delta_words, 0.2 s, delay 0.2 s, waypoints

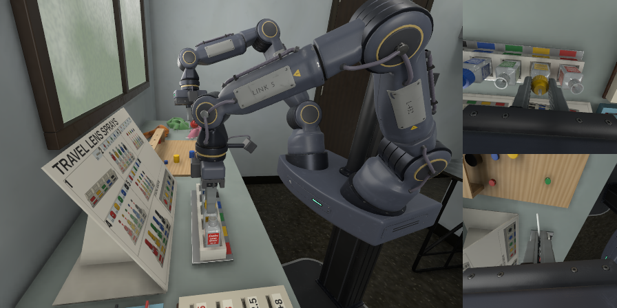R -126 219 806, 11 96 -26, 92 0 39, 2. L -32 316 466, 0 100 0, 17 0 -99, 26. Base. Camera 410, 2 37 93, 100 -6 0

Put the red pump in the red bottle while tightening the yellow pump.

R down 1 close 2 L down 3 cw 6 open 8 B500500500
